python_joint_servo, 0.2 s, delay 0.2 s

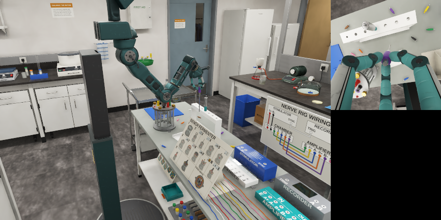R joints -4 34 110 26 -93 150, 598 89 395, 30 5 -95, -68 -69 -25, 13, tips 0 -15 152, 14 8 152, -12 7 152. Torso joints 836. Base. Camera -226 -1268 875, 35 85 -38, 92 -39 -2
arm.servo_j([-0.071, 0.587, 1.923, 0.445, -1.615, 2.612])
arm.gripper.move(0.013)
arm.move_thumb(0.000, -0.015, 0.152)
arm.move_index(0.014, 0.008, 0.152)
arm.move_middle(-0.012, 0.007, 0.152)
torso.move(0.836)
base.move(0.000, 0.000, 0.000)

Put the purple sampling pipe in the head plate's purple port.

arm.servo_j([-0.253, 0.437, 2.287, 0.250, -1.781, 2.808])
arm.gripper.move(0.000)
arm.move_thumb(0.000, 0.005, 0.141)
arm.move_index(-0.011, -0.006, 0.135)
arm.move_middle(0.012, -0.008, 0.135)
